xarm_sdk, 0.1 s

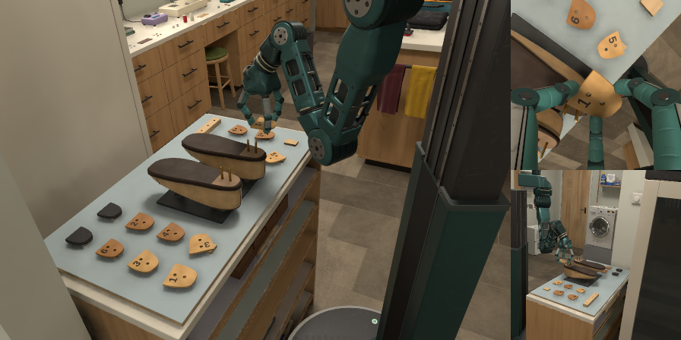R 297 -237 168, -1 0 -100, -96 27 0, 51, tips 0 -32 152, 30 17 152, -30 17 152. Base. Camera 243 709 664, 7 -82 -57, -100 -5 -5
arm.set_servo_cartesian([296.9, -237.4, 168.5, 179.7, -0.2, -105.9])
arm.set_gripper_position(291)
arm.move_thumb(0.0, -32.3, 151.6)
arm.move_index(29.7, 17.1, 151.9)
arm.move_middle(-29.7, 17.2, 151.9)
base.move(0.0, 0.0, 0.0)

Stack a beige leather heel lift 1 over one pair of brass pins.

arm.set_servo_cartesian([313.9, -200.2, 168.4, 180.2, 0.1, -106.4])
arm.set_gripper_position(207)
arm.move_thumb(0.0, -20.5, 147.6)
arm.move_index(12.8, 7.4, 145.4)
arm.move_middle(-13.7, 7.3, 145.4)
base.move(0.2, 0.0, 0.0)
